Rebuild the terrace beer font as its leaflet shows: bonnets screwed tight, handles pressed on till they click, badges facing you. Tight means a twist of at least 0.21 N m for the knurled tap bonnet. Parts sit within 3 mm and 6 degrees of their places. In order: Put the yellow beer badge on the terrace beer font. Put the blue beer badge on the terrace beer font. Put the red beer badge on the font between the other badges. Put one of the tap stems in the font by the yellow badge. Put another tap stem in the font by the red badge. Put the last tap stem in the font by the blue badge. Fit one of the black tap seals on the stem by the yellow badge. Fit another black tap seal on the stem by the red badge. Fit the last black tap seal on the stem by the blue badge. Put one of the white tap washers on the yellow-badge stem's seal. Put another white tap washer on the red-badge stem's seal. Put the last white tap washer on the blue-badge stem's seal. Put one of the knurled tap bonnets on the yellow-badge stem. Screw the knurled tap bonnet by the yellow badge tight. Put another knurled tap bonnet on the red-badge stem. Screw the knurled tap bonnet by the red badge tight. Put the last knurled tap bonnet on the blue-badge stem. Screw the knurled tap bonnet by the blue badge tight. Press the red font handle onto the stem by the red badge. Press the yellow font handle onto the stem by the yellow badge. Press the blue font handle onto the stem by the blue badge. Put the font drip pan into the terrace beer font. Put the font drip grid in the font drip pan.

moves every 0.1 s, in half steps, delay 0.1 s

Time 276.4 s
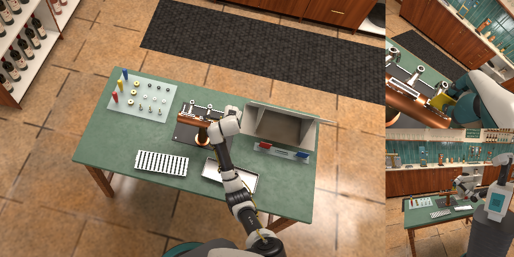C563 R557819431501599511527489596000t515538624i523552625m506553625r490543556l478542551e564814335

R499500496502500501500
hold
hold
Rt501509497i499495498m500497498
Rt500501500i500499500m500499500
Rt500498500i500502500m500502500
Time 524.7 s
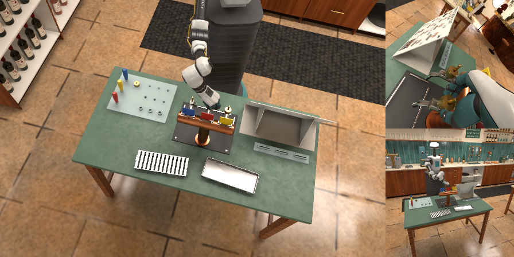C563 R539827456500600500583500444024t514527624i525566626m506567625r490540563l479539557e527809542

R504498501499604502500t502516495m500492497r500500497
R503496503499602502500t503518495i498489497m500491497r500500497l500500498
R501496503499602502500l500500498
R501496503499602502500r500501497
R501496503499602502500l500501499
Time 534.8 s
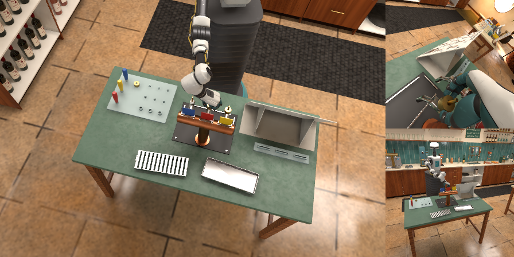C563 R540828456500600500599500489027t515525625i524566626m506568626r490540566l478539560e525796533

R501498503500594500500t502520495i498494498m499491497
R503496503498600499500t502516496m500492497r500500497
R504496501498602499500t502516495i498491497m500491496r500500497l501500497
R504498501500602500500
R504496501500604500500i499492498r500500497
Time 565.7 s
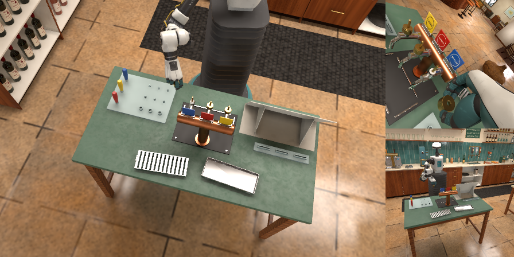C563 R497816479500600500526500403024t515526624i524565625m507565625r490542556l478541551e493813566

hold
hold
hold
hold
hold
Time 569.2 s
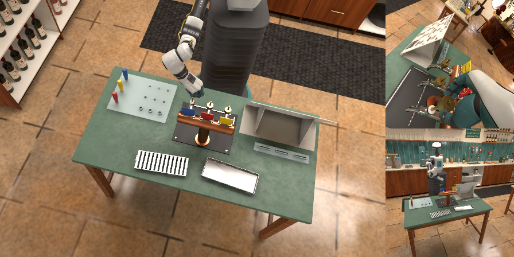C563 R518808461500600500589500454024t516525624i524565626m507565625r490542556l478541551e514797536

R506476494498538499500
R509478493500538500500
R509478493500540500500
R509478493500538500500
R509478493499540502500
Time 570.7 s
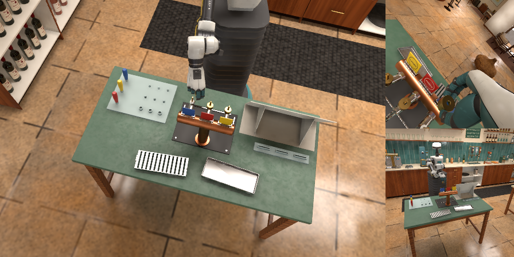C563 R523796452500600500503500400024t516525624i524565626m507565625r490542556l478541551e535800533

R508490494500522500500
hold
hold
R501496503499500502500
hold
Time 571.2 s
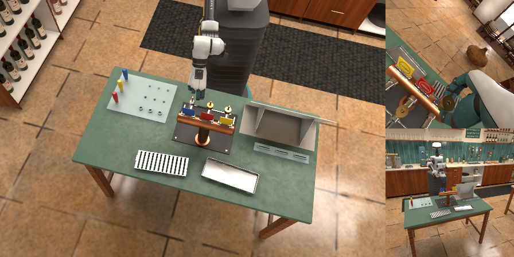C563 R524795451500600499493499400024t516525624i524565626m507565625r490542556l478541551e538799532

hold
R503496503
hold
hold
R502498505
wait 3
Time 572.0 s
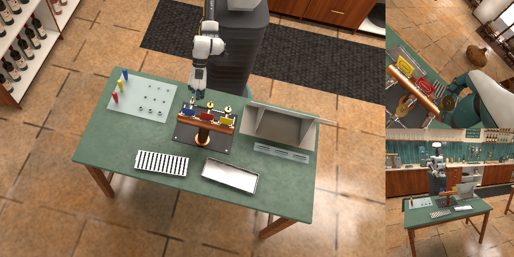C563 R524795451500600499493499400024t516525624i524565626m507565625r490542556l478541551e538799533

B498498501
B493492505
B486484511
B480477515
B476472518
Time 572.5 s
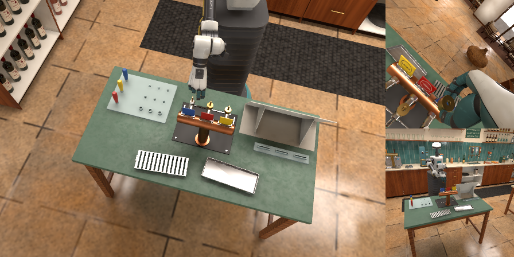C563 R524795453499600500495500400024t516525624i524565626m507565625r490542556l478541551e534799537

R494494506 B475471518
B477474517
B481479514
B488486509
hold
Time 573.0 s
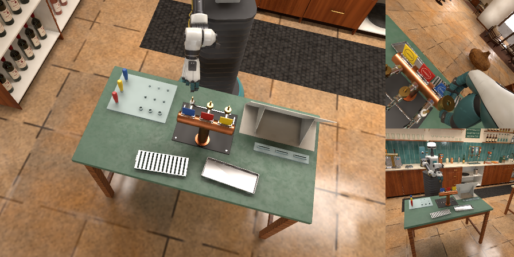C563 R517795462500600499501499400024t516525624i524565626m507565625r490542556l478541551e526799544

hold
hold
hold
Ri498490497m499494498
hold
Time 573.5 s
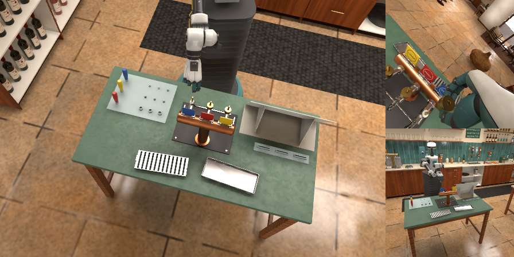C563 R519795461500600500502500400024t516525624i524565626m507565625r490542556l478541551e525799544

hold
hold
hold
hold
R501496503500498500500
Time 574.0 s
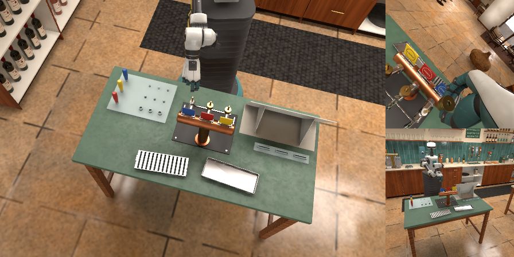C563 R518795462500600499501499400024t516526624i523565626m506565625r490542556l478541551e525799544

R501500504500490500500
R501504504500482500500
R501508503500472500500
R502510501500466500500
R504512501500462500500
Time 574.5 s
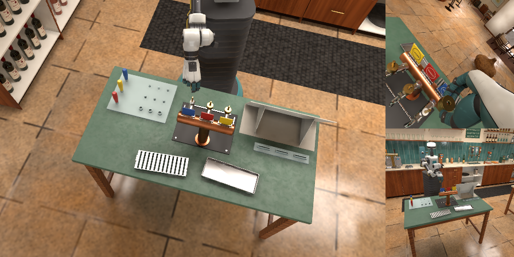C563 R518797462500600500517500401024t516526624i523565626m506565625r490542556l478541551e521800544

R503512503500462500500
R503510503500462500500
R501510503500462500500
R501510503498462499500
R501512503498462499500
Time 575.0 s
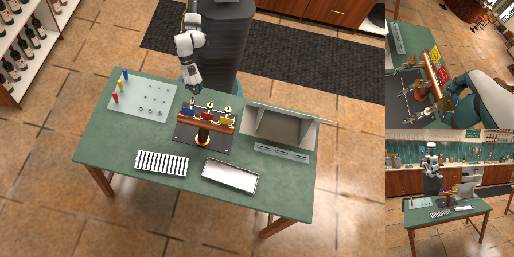C563 R518801462500600500550500413024t516526624i523565626m506565625r490542556l478541551e514799544

R502512501500462500500
R502510501500464500500
R503510503500464500500
R503512503500462500500
R501510503500462500500
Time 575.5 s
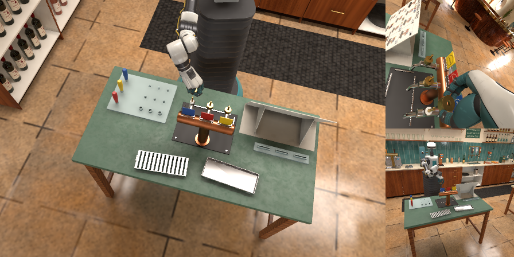C563 R518805461500600500576500435024t516526624i523565626m506565625r490542556l478541551e510795543

R501510503500462500500
R503512503500464500500t500516496
R503512503500464500500
R503512503500470500500
R501514503500476500500
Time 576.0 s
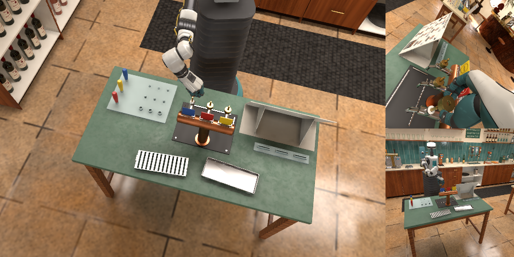C563 R518809461500600500593500464024t515526624i523565626m506565625r490542556l478541551e509788539

R501518503
R503518503500496500500
R503510503
hold
hold
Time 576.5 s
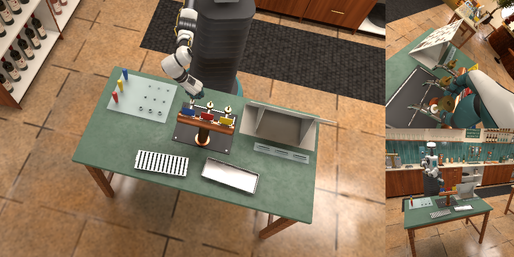C563 R518814461500600500596500472024t515526624i523565626m506565625r490542556l478541551e509788539

hold
R501500504
R501502504
R501506504
R502506505
R502508505
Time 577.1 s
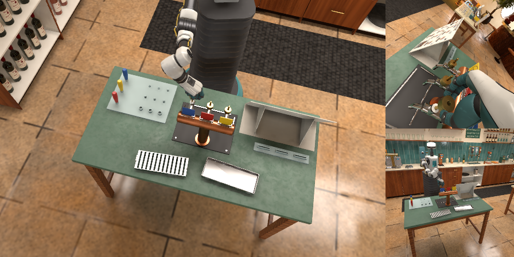C563 R518816462500600500596500472024t515526624i523565626m506565625r490542556l478541551e509789540

R501506503
R501508503
R503508503
R503508503
R503506503
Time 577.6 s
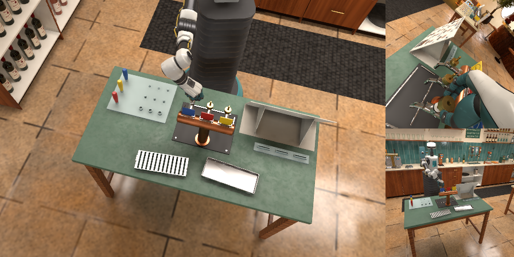C563 R518819462500600500596500472024t515526624i523565626m506565625r490542556l478541551e509790540

R501508503
R501508503
R501508503
R503508503
R503508503
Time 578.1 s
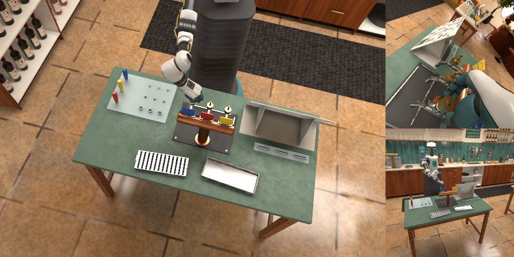C563 R518822462500600500596500472024t515526624i523565626m506565625r490542556l478541551e509791541

R503506503
R501506503
R501508504
R501508504
R503508503
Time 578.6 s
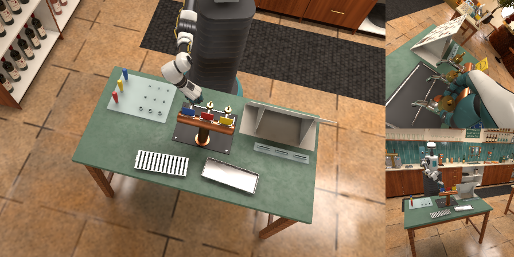C563 R518825462500600500596500472024t515526624i523565626m506565625r490542556l478541551e509792541

R503508503
R503508503
R501506503
R501502503
hold
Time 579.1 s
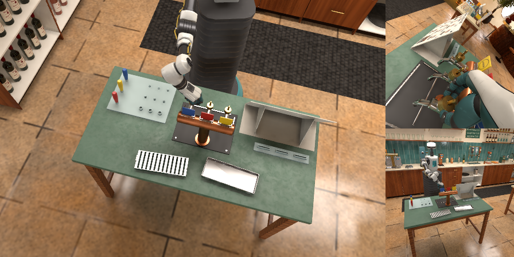C563 R518827462500600500596500472024t515526624i523565626m506565625r490542556l478541551e509793542

hold
R501498503500508500500
R501498503500518500500
R501498503500534500500
R501498503499552502500
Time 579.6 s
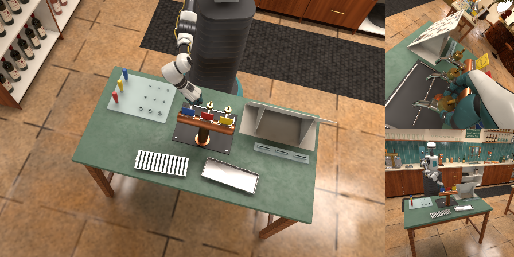C563 R518827462500600500591500460024t514526624i523565626m506565625r490542556l478541551e509797544

R501498503499574502500
R501500503500590500500
R501500503500598500500
R501498503500600500500t503516496
R501498503500600500500
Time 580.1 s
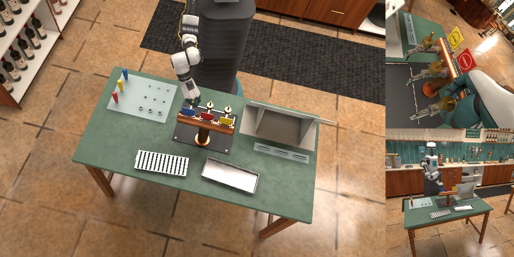C563 R518827462500600500537500407024t514526624i524565626m506565625r490542556l478541551e516812554

R501500504499598502500
R501500504499600502500
R501500504501598503500
R501498504502598501500
R502500505502600501500
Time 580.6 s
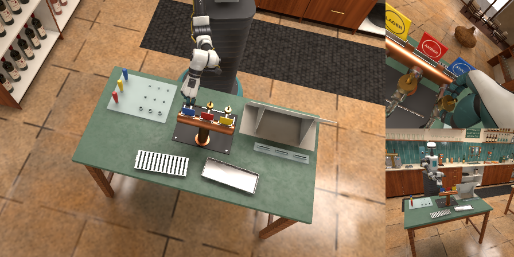C563 R518827462501600500451500413024t516526624i524565626m506565625r490542556l478541551e533812556

R502500505501600503500
R502498505501598503500
R502498505499584502500
R502498505500562500500
R502498505502536501500
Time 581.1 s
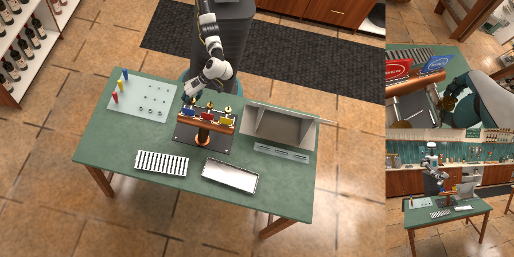C563 R518828462500600499404500472024t516526624i524565626m506565625r490542556l478541551e540800547

R502498505502514501500t500515496i498489496
hold
hold
R503498503500496500500t500512498i499491498m500495499
R503496503500488500500t500504499i500497499m500498499
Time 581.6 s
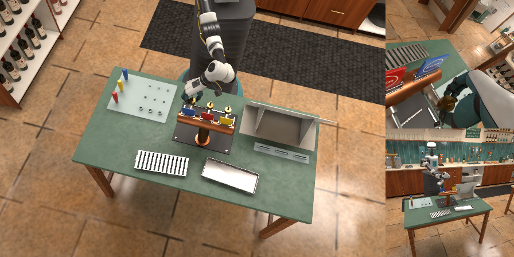C563 R518828462500600500403499477024t516526624i524565625m506565625r490542556l478541551e540798546

R505496504500468500500t500499500i500501500m500501500
R503496503501446498500t500497500i500503500m500503500
R503496503501424498500t499496500i500503500m500504500
R504496501500406500500
R502496501497398501500t500499500
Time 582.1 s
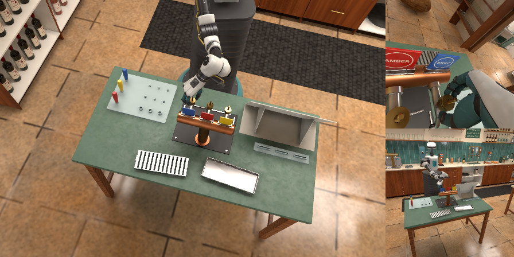C563 R518828462501600501428501431032t516522624i524570625m506569625r490542556l478541551e537809553

R501496503497396501500t500501500i499500500
R501496503500398500500
R501496503500396500500
R501496503500398500500
R501496503500398500500
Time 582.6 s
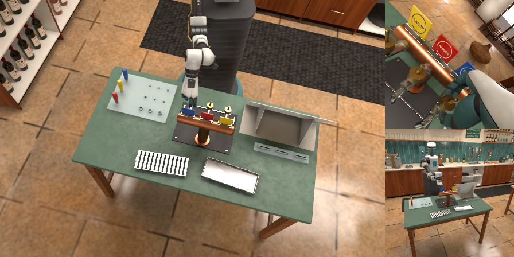C563 R518828462499600500513500401032t516523624i523570625m506570625r490542556l478541551e522814556

R501494503501396498500i500501500m500501500r500500501
R501494503501396498500t499500500r500498503l500499504
R499494502501398498500r500497503
R499494502501402498500i501501500m500501500r500499505l500499502
R501494503501414498500r500500503l501498503
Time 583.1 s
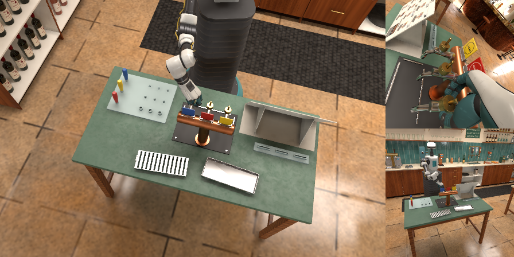C563 R518828462499600500587501450033t515523624i523571625m506571625r490540560l478540555e509801546

R503494503501432498500r500500503l501499503
R502494505501462498500r500500502l501499503
R502494505r500500502
R501496504500498500500r500500502l500500502
Rr500500502
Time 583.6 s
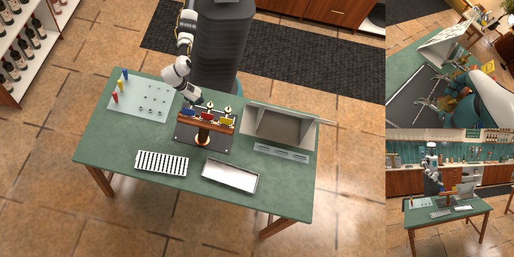C563 R518827462500600500598500480034t515523624i524571625m506571625r490540564l479539558e510790540

Rr500500502
hold
Rr500500501
R503496503500502500500t500504500i500495500m500495500
R503496503499504502500
R501498503499508502500t500504500i500494500
R503498503500508500500t500499500i500494500m500495500
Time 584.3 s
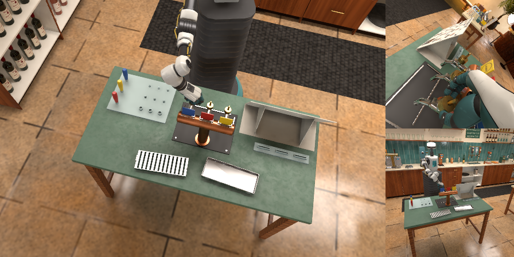C563 R518827462500600500598500478028t515525624i524567626m506567625r490540566l479539559e510791540

R501496503500520500500t499500500i500499500m501500500
R501498503500540500500t501507499i499497499m500497499r500500499
R501498504500566500500t502515497i499495498m500495498r500500497l501501498
R501498504500586500500t503519495i498492497m499492497
R503498503500596500500r500500497l501501497
